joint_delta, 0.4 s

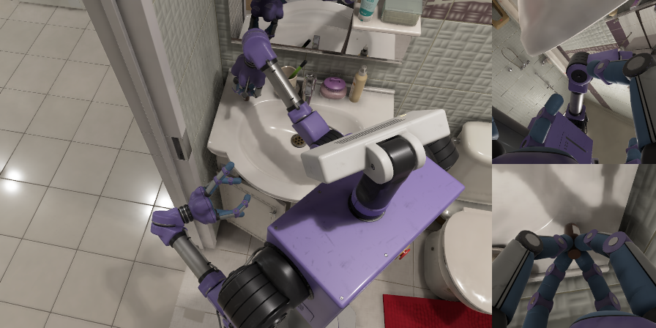R joints 34 0 87 52 -139 59, 694 -265 949, 23 -2 -97, 97 -11 23, 11, tips 0 -15 179, 15 -1 179, 0 15 178, -15 0 178. L joints -1 2 90 -136 132 -40, 399 11 912, -26 -97 1, 96 -25 -15, 52, tips 0 36 179, 146 0 157, 0 -36 178, -146 0 157. Camera -78 351 2085, 40 -31 -86, -64 -77 -3

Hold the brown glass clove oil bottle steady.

R462493618628408507489t500513493i482501489m501483490r518498489 L489463507462501495501i500500500m500500500r500500501
